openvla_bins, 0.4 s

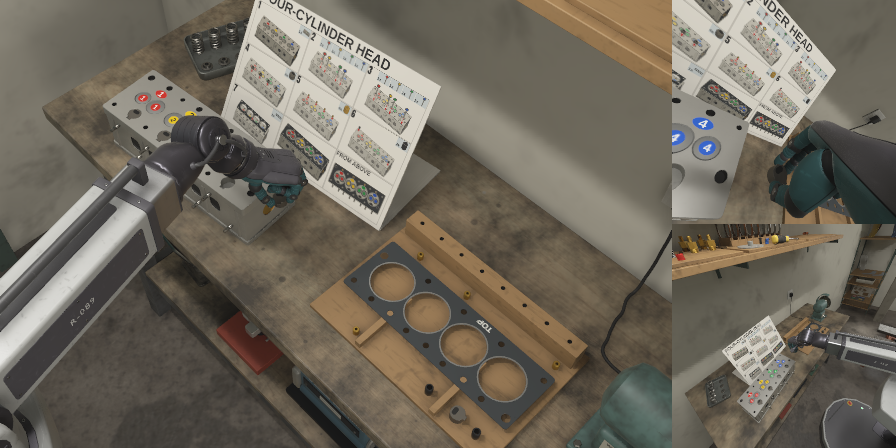R -95 -47 1418, 5 65 76, 90 -36 25, 17, tips 15 30 122, 24 63 123, 6 62 122, -8 29 65, -17 31 57. Base. Camera 1274, 0 -58 -81

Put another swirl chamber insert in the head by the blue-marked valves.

94 106 141 128 160 174 6 128 128 128 128 128 128 128 128 128 128 128 128 128 128 128 128 128 128
